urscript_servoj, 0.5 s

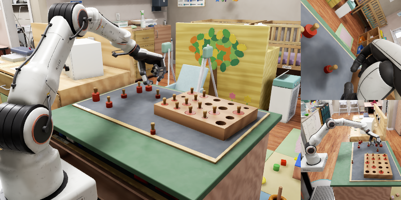R joints -25 42 68 -65 59 35, 809 190 104, 3 -37 -93, 99 -11 8, 17, tips 24 40 154, 25 94 157, 9 62 105, -14 58 93, -31 56 83. Torso joints 446. Base. Camera -171 -627 494, 70 62 -35, 65 -76 -3
servoj([-0.4302, 0.7367, 1.1899, -1.1331, 1.0370, 0.6047])
rq_move(223)
set_thumb([0.024, 0.040, 0.154])
set_index([0.025, 0.094, 0.157])
set_middle([0.009, 0.062, 0.105])
set_ring([-0.014, 0.058, 0.093])
set_little([-0.031, 0.056, 0.083])
set_torso([0.446])
set_base([0.000, 0.000, 0.0000])

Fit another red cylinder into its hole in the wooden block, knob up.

servoj([-0.4907, 0.8692, 0.9726, -0.9042, 0.8506, 0.2936])
set_index([0.024, 0.093, 0.156])
set_middle([0.009, 0.062, 0.106])
set_ring([-0.014, 0.057, 0.093])
set_little([-0.030, 0.056, 0.084])
set_base([0.000, 0.000, 0.0001])
